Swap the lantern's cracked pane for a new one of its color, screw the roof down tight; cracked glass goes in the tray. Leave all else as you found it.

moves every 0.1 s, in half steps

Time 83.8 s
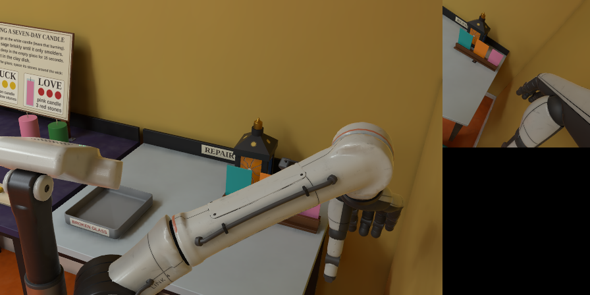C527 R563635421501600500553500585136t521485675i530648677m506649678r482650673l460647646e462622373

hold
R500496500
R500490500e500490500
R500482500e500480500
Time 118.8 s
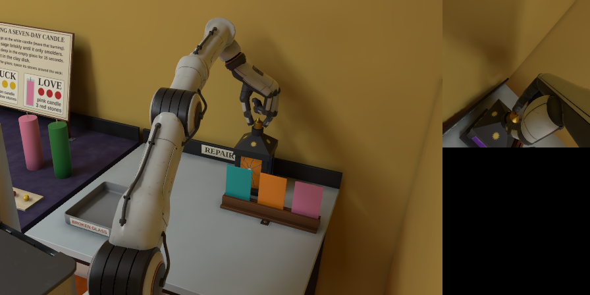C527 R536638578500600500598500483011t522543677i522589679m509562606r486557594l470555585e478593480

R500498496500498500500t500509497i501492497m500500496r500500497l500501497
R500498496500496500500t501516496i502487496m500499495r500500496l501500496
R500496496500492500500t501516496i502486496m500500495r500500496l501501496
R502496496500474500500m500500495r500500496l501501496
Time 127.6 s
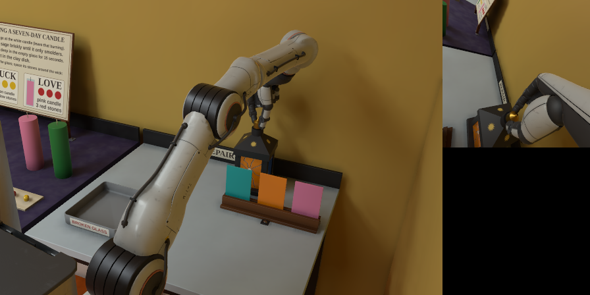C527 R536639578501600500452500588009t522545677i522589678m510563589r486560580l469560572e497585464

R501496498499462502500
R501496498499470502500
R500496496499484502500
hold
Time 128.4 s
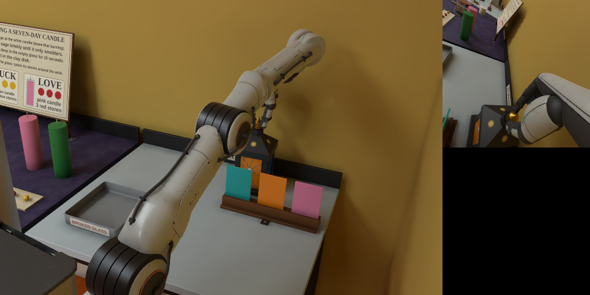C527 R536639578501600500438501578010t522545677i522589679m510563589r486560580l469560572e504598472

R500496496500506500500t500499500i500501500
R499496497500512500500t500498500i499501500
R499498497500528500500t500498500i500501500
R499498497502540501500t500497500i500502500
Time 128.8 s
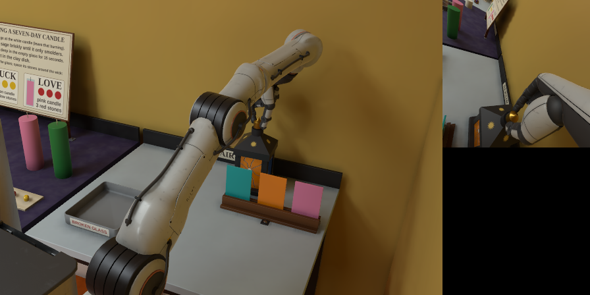C527 R536638578500600499447501585013t522543677i521591679m510563589r486560580l469560572e501591468

R500498496503548499500t500496500i500504499m500500503r500498503l500499502
R499498497501556498500m499499510r500498509l501497507
R496498498501560498500i500501500m499499507r500498508l500498504
R499498497501560498500i500499500m499499510l501498507
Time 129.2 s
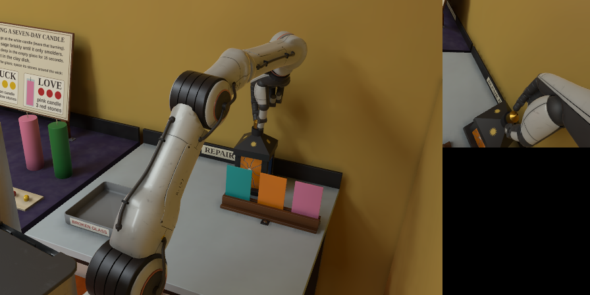C527 R536638577499600499491501600018t522539677i522595678m509562596r486557588l469557578e491577458

R499498497502556496500m500500507r500500503l500500504
R499498497502552496500m500500507r500500503
R499498497499550497500r500500503l501500502
R499498497499548497500m500500503r500500503
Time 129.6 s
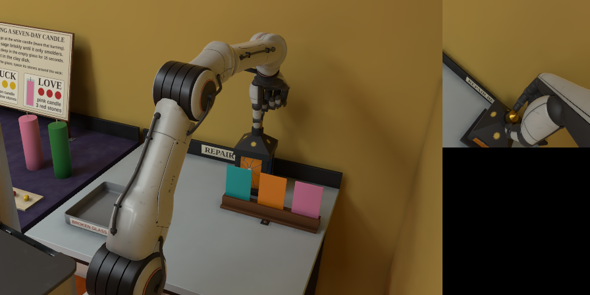C527 R536638577499600500531501595017t522539677i522594678m509561604r486557591l469557582e484571453

R498498499499548497500r500500503l501499502
R499498497499548497500m500501501
R499498497499550497500
R499500497499554497500
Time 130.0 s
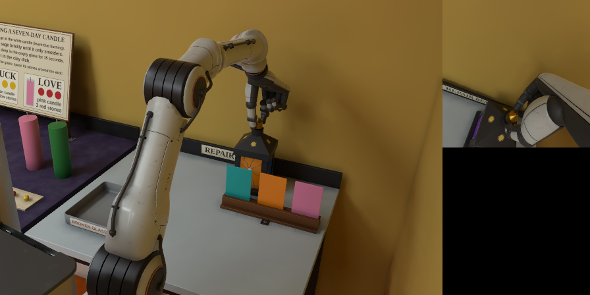C527 R536638577499600500564501577017t522539677i522594678m509562605r486557593l470556584e480569452

R500500500499560497500
R500500500497570497500
R498498499496580498500
R498498499496580498500
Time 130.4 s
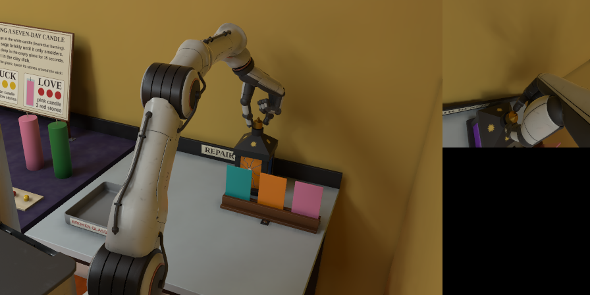C527 R536638578499600501595501532017t522539677i522594678m509562605r486557594l470556584e477574460

R498500499496574498500
R499500497496562498500
R499500497496554498500
R499502497496540500500
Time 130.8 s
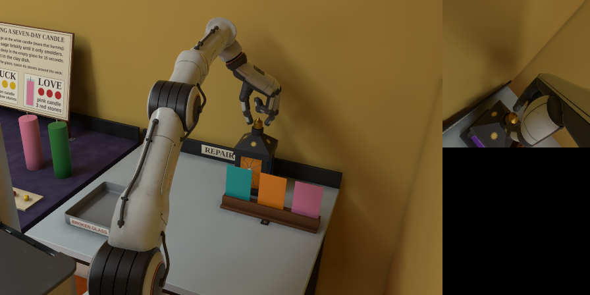C527 R536638578500600501599500487017t522539677i522594678m509562605r486557594l470556584e477587475

R498504499497520501500
hold
hold
hold
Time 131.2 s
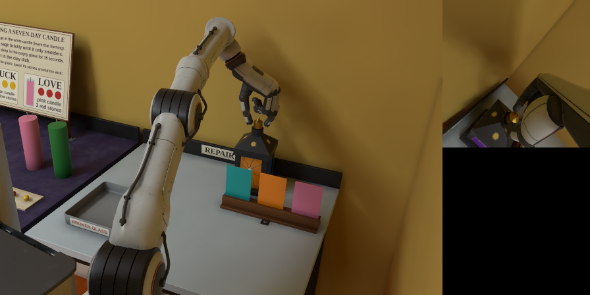C527 R536638578500600500598500482017t522539677i522594678m509562605r486557594l470556584e478594480

R500500496t499506500i500495500
R500498496500498500500
Rt499506500i500495500
Rt500501500i500494500
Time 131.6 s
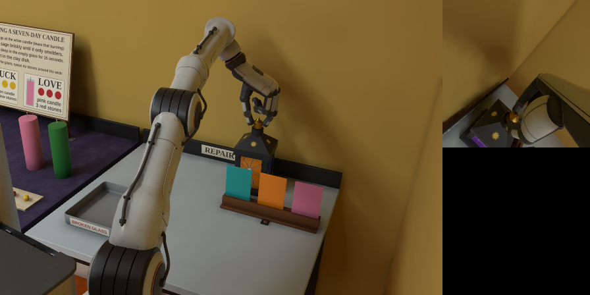C527 R536638578500600500599500483011t521543677i522590679m509562605r486557594l470556584e478593479

Rt501506498i501494498m500500499r500500499
R500498496500498500500t501512496i502489496m500500496r500500496l501500497
R500498496500496500500t501517495i502486495m500499495l501501496
R502496496500492500500m500500495r500500496
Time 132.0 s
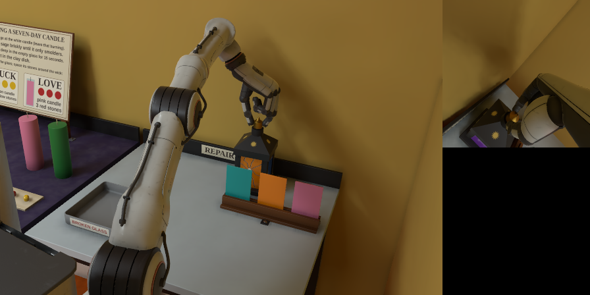C527 R536638578500600500599500484009t522545677i522589678m509562602r486557590l470556581e478592479

R502496496500474500500m500500495r500500496l501501496
R502496495500456500500i502486496m500500496r500501496
R501496494502442501500m500500496r500501496l500501497
R502496495504430502500m500500496r500501496l500501497
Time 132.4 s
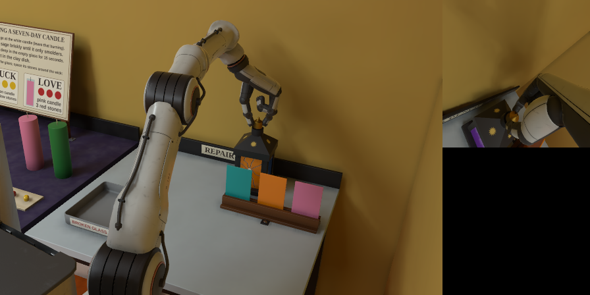C527 R536638578500600498598501521009t523545677i522589678m509562596r486558585l470558577e477581469

R502496495504422500500
R501496494504420500500t499515496m500500496r500501496l500501497
R501496494504424502500
R502496496504434502500m500501496r499501497l500501497
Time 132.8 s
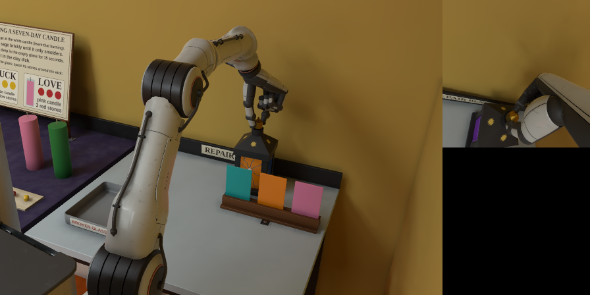C527 R536638578500600498574501567009t523546676i522589678m510562592r486559581l469559574e478571456

R502496496504442500500
R502496496504448502500i502485496m500501498r499502499
R502496496504450502500
R502496496504452502500
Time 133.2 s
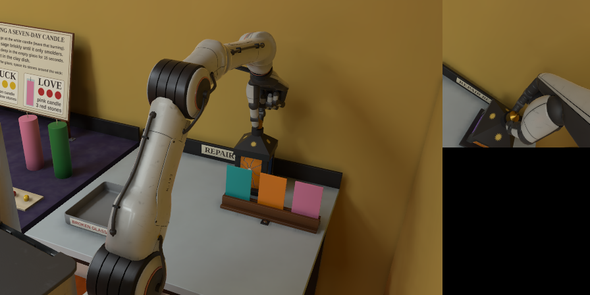C527 R536638578501600499541501591009t522546677i522589678m510564589r485560580l469559572e481570452

R502496496503452503500
R502496496501450503500
R502496496501448503500
R502496496501446503500
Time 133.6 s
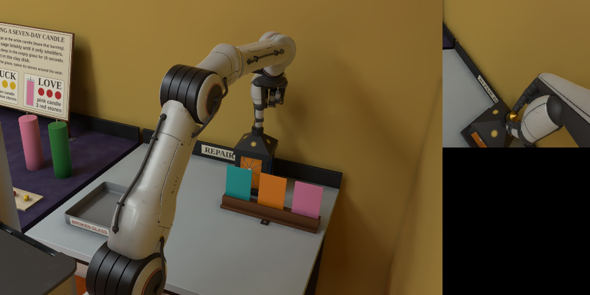C527 R536638578501600499499501600009t522546676i522589678m510564589r485560580l469559572e487573455

R502496496501440503500
R501496498501436503500
R499496497501440503500t499513496i503484495r500501499
R500496496501450503500
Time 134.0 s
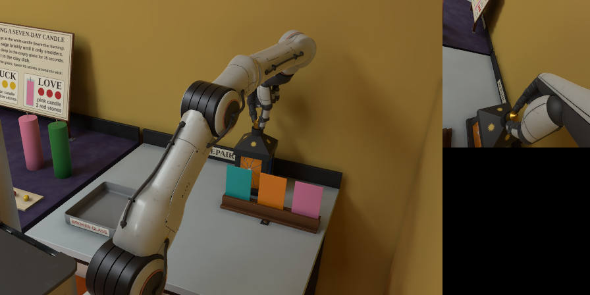C527 R536638578502600500459501591009t522545677i522589678m510564589r485561580l469559572e496583463

R502494496500460504500
R502494496498466504500
R500496496499478502500
hold
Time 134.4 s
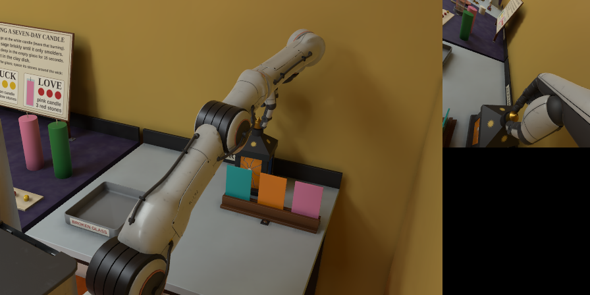C527 R536639578501600500438500578010t522545677i522588678m510564589r486561579l469559572e503597471

hold
Rt499511497i502489497
R500494496500502500500t500504499i500496499
R500494496500506500500t501499500i500501500
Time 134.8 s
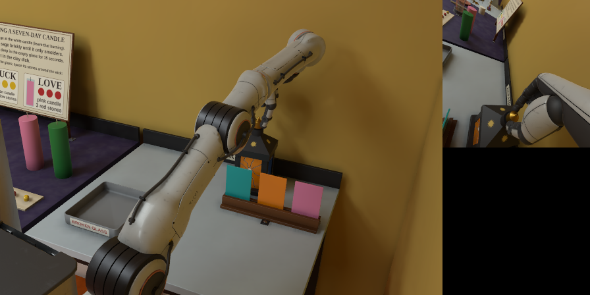C527 R536638578501600500439500579011t522545677i522590678m510564589r486561579l469559572e503598471

R499496497500514500500t501498500
R499498497500528500500t500498500i500501500
R499498497500540500500t500497500i500501500
R500498496501548498500t500497500i500503500
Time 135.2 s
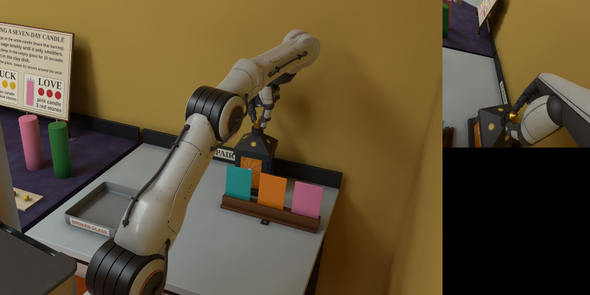C527 R536638578500600499459501591015t522542677i522592678m510564589r486561579l469559572e499587465

R499500497501556498500
R497498497501560498500
R499498497501560498500t500499500m500499505r500499502l500499502
R499498497502556496500i499500500m500498510r501497509l500497507
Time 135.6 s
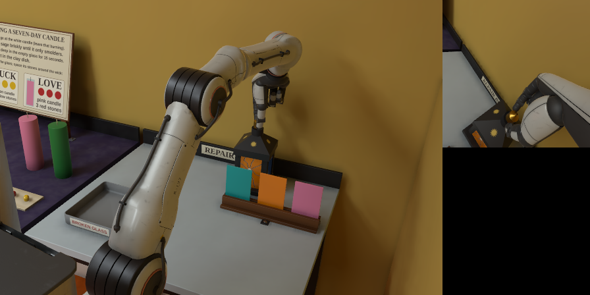C527 R536638577499600499502501600017t522540677i522594678m510563592r486560581l469559573e489575456

R499498497502552496500m499497511r501499507l500498505
R496498498501550498500m500497506r500499504l501498508
R498498499499548497500m500499504r499500503l501499506
R499500497499548497500m500500503l501499506
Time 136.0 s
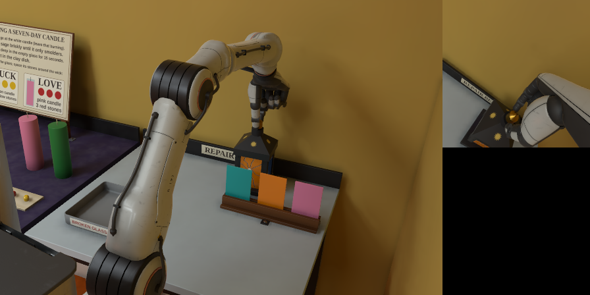C527 R536638578499600500539501592016t522540677i522594678m510559601r486558588l469556582e483570452

R499500497499548497500r500500503
R499500497499550497500m499501502r500500503
R498500499499554497500m499501502r500500503
R498500499499560497500m500501502
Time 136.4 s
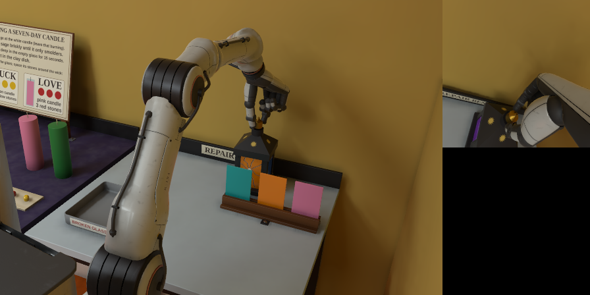C527 R536638577499600500568501573016t522540677i522594678m509560603r486558592l469556584e479569453

R499500497497572497500m500501502r500499502
R501498498496578498500m500502502
R500498500496578498500m500501501
R498500499496574498500
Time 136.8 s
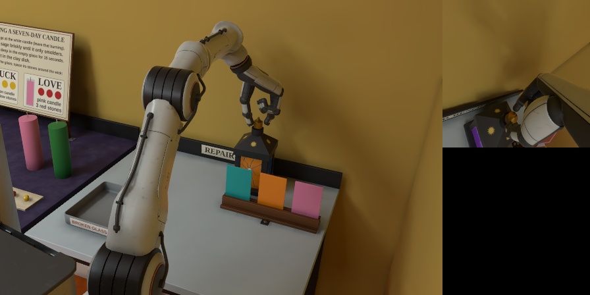C527 R536638578499600501598501518017t522540677i522594678m509562605r486557593l469556584e477576464

R498502499496562498500
R498502499496552498500
R499502497496540500500
R497502497497520501500
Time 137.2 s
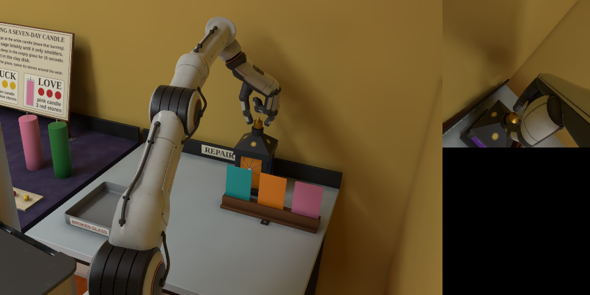C527 R536638578500600501599500483017t522540677i522594678m509562605r486557593l469556584e478591478

hold
hold
hold
hold
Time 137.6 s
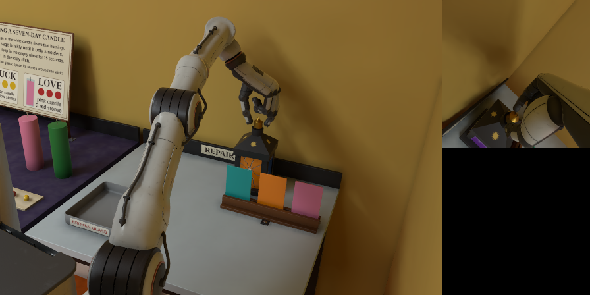C527 R536638578500600500598500482017t522540677i522594678m509562605r486557593l469556584e478593479

Rt500502500i500497500
R501500498t499505500i500494500
Ri500494500
Rt499504500i500493500
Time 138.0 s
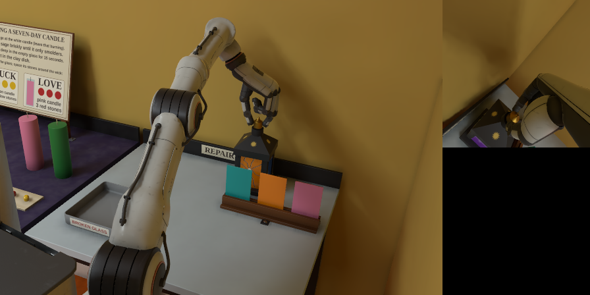C527 R536638578500600500598500483011t521543677i522590679m509562605r486557593l469556584e478593480

R500496496500498500500t500502499i500496499
Rt501507498i501491497m500500498r500500498l501500498
R500498496500498500500t501513496i502487495m500499495r500500496l501501496
R502496496500492500500t501515496i502485495r500500496
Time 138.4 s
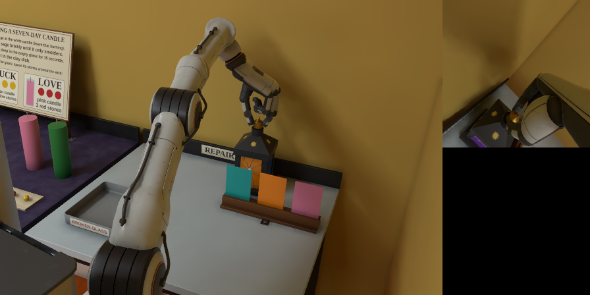C527 R536638578500600499599500485009t521544676i522588678m509561602r486557590l470556582e478593479

R502496496500474500500m500500495r500500496l501501496
R502496496500456500500m500500495r500500496l501501497
R501496494503442499500r500501496l501501497
R501496494504430500500m500500496r500501496l500501497
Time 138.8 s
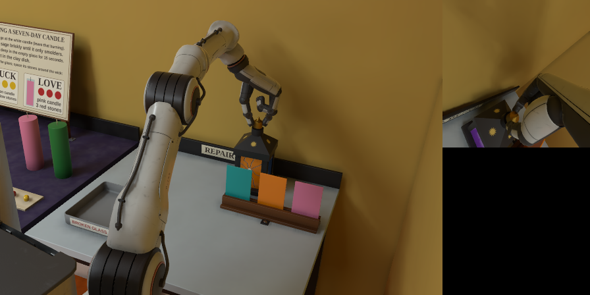C527 R536638578500600498598500521008t522545676i522588678m509561597r486558586l470557577e477581469

R502496495504422502500m500500496r500501496l500501497
R502496496504420502500
R500496496504426500500m500500496r499501496l500501497
R501496494504434500500
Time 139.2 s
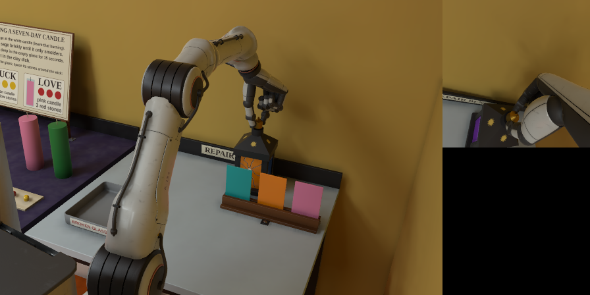C527 R536638578501600498570501571008t523545676i522588678m510562592r486559581l469559574e478571456

R502496495504442502500m500501497r499502498l500501498
R502496496504448502500
R502496496504450502500i503484495m500502498r500502499
R502496496504452502500
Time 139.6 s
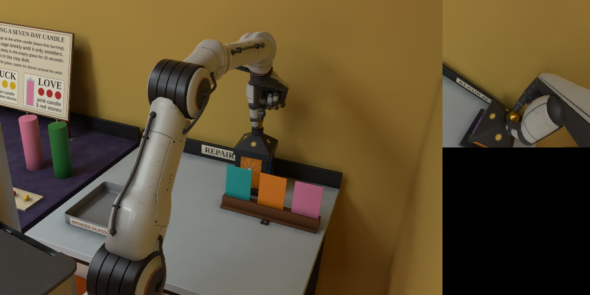C527 R536638578501600499537501593009t523545676i522588678m510563589r486561580l469560573e482570452

R502496496504452502500
R502494496502450501500
R502494496501448503500
R502496496501444503500
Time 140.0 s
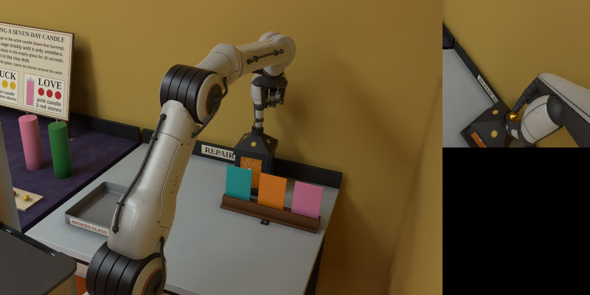C527 R536638578501600499499501600009t522545676i522588678m510564589r486561580l469560572e487573455

R502494496501440503500
R501494498501436503500
R501494498503438503500
R502494496501450503500
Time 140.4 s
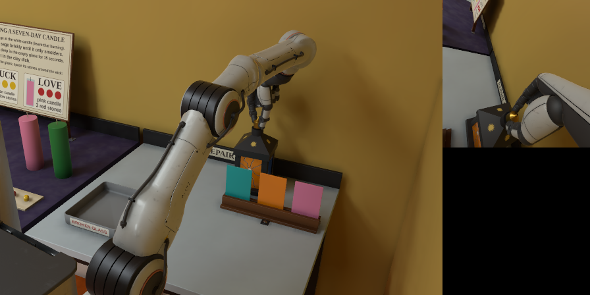C527 R536639578502600500455500589010t522545676i522588678m510564589r486561580l469560572e496583463

R502494496499460502500
R502494496499466502500
R500494496501478503500
hold
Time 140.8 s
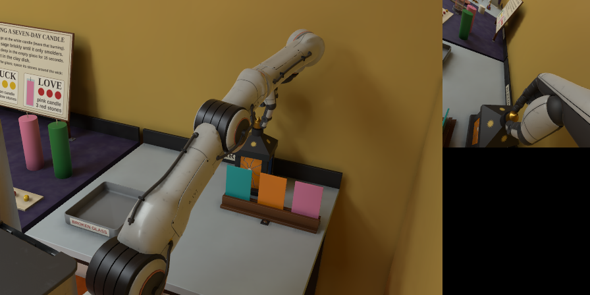C527 R536639578501600501438500578010t523545676i522588678m510564589r486561580l469560572e503596471

R500494496499498502500t498513496
hold
hold
Rt499510497i501488497
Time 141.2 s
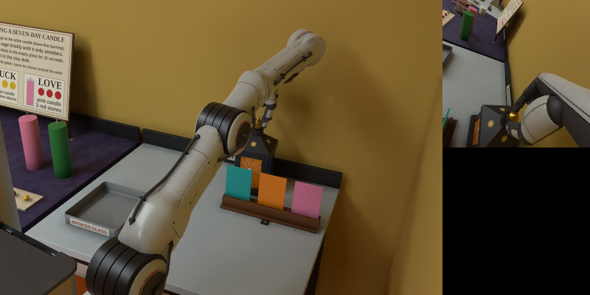C527 R536639578501600500438500578010t522545676i522588678m510564589r486561580l469560572e504598472

R500494496500502500500t500503499i500496499
R500494496500506500500t500499500i500501500
R501494498500514500500t500499500i500501500
R499496497500528500500t500498500i500501500
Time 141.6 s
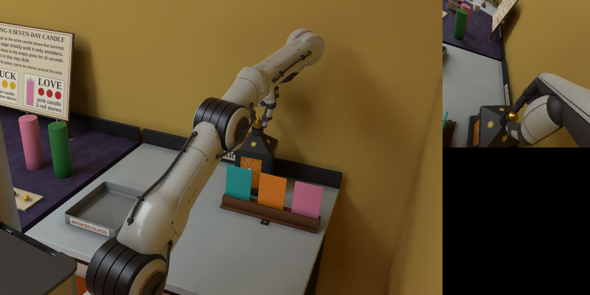C527 R536638578500600499444501583012t522543676i522590678m510564589r486561580l469560572e502595470

R499500497500540500500t500498500i500502500
R498500495503548499500t500497500
R499500497501556498500
R497498497501560498500i500501499m500499506r500499502l501497503
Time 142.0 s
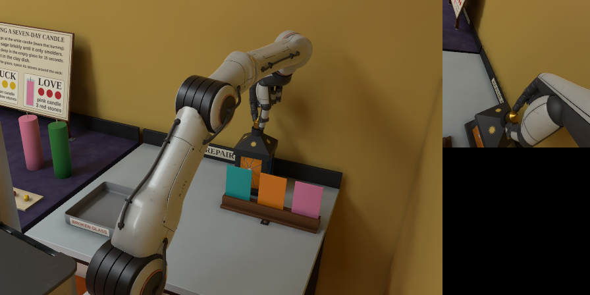C527 R536638578499600499480501598016t522540676i522592678m510564589r486561580l469559573e494580460

R499498497501560498500m499499508r500497509l500498504
R499498497502556496500m499498511r500499507l501497508
R499498497502552496500i499501500m500500505r500499504l500499505
R499500497501550498500m500500503r500500503
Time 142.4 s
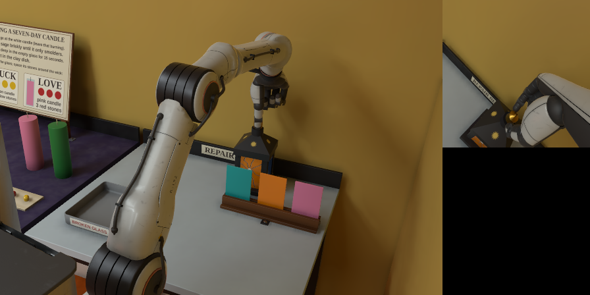C527 R536638578499600500522500598016t522540676i522594678m509562599r486559587l469556580e486572453

R499500497499550497500m500500503l501500502
R498500499499548497500r500500503l501500502
R499498497499548497500m500500503r500500503l501500502
R499500497499550497500m500500503r500500503l500500503
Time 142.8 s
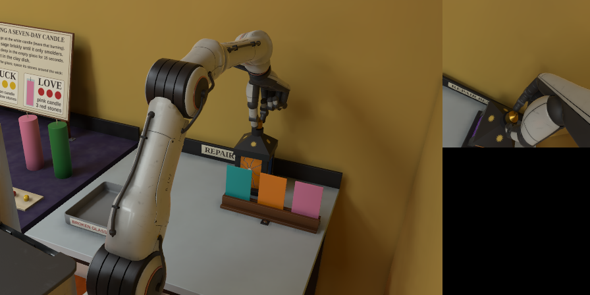C527 R536638578499600500552500585016t522540676i521594678m509561602r486558591l470556582e481569452

R499500497499552497500m500500503
R499500497497560497500m499501503r500499502
R498500499496572498500
R498500499496580498500
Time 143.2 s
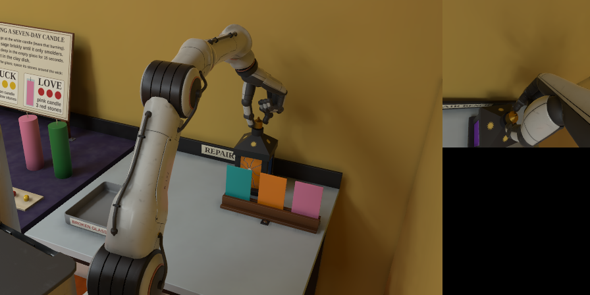C527 R536638578499600501589501546016t522540676i521594678m509562605r486557594l469556584e477572457

R499500497496580498500
R498500499496574498500
R498502499496562498500
R499502497496552498500
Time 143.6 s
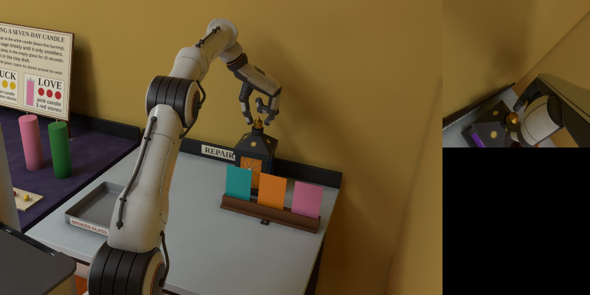C527 R536638578500600501600500495017t522540676i521594678m509562605r486557594l469556584e477584472

R500502496496540500500t499499500i500499500l501500500
Ri501499500
R497504497497504501500
Rm499500500
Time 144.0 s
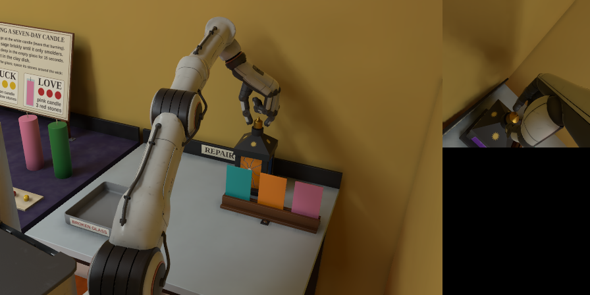C527 R536638578500600500598500482017t521539676i523594678m508562605r486557594l470556584e478593480

hold
Rt500504500i500497500
hold
Ri500497500
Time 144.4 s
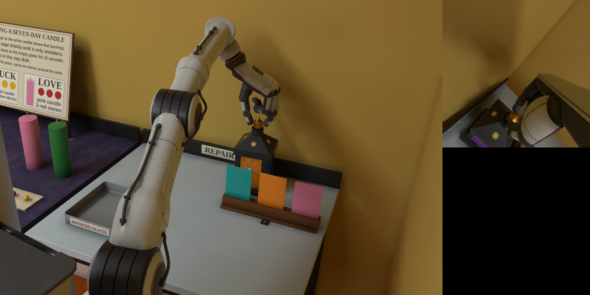C527 R536638578500600499598500482013t521543676i523592678m508562605r486557594l470556584e478594480

R500498496500498500500t500503500i500497500
Rt500503500i500497500
R502496496t500498500i500496500
R502498496500498500500t500501500i500499500
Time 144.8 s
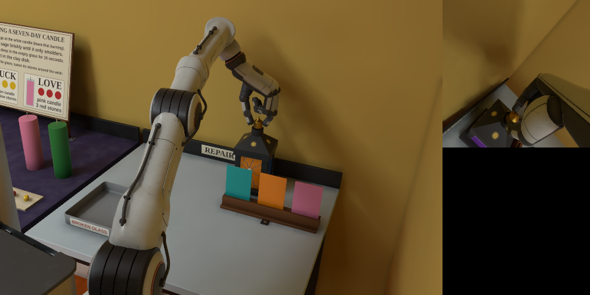C527 R536638578500600499599500483012t521542676i523590678m508562605r486557594l470556584e478593480

R502498496500496500500t500507498i500494498m500500498r500500498l500500498
R500496496500486500500t501514496i501489496m501500495r500500496l500500496
R502496496500466500500t501515496i501487496r500500496l501500496
R502496496503452499500m501500495r500500496l501501496
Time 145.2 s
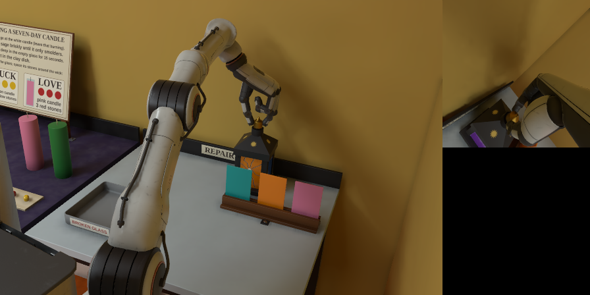C527 R536638578500600498600500502009t522545676i523588677m509562600r486557590l470556580e477587475

R502496495504438500500m500500496r500500496l501501497
R501496494504426502500m500500496r500500496l501501497
R502496495504420502500m500500496r500501496l500501497
R502496496504422500500m500500496r500501496l500501497
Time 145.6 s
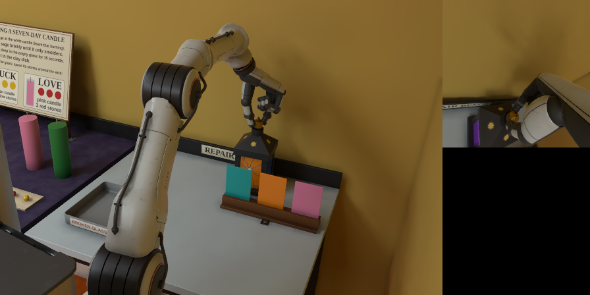C527 R536638578500600498584501555009t523545676i523589678m509562595r486558585l470558576e477573460

R502496496504428500500m500500496r499501496l500501497
R502496496504438502500m500500496r499501496l500501497
R502496496504444502500
R502496496504450502500t499513496i501487496m500501497r500502498l500501498
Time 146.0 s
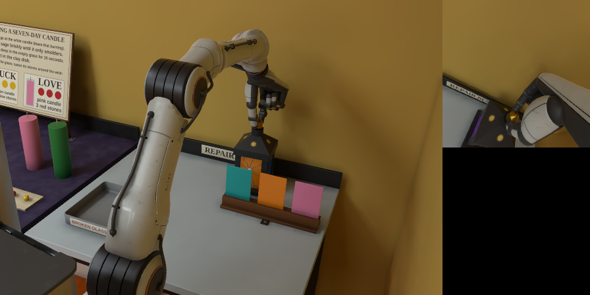C527 R536638578501600498550501587009t522545676i522589678m509562591r486559580l469559573e480570453

R502496496504452502500
R502496496504452502500
R502496496504450502500m500501500r499502499
R502494496502448501500
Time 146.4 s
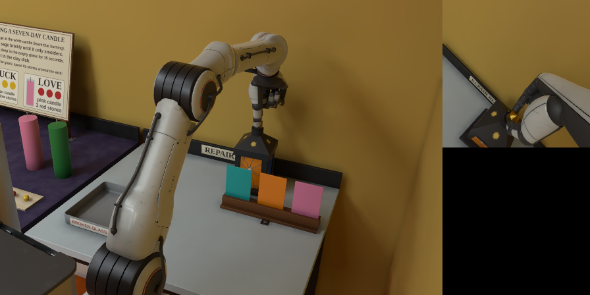C527 R536638578501600499515500599009t522545676i522589678m509564589r486561579l469560572e484571453

R502494496501446503500
R502494496501444503500
R501494498501440503500
R501494498501436503500
